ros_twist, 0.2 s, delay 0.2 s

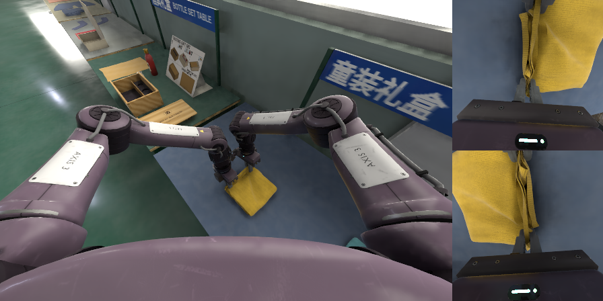R 492 -115 25, -21 -18 -96, 73 62 -28, 8. L 407 -12 28, -19 -19 -96, -73 -62 27, 8. Base. Head 0 54. Camera 130 1 694, 58 0 -82, 0 -100 0

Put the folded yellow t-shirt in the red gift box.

right_twist: {linear: {x: -0.018, y: -0.010, z: 0.104}, angular: {x: 0.12, y: -0.05, z: -0.04}}
right_gripper: {position: 0.007}
left_twist: {linear: {x: -0.024, y: -0.014, z: 0.102}, angular: {x: 0.04, y: -0.10, z: 0.01}}
left_gripper: {position: 0.005}
cmd_vel: {linear: {x: 0.000, y: 0.000}, angular: {z: 0.00}}
head: {pan: 0.00, tilt: 0.00}
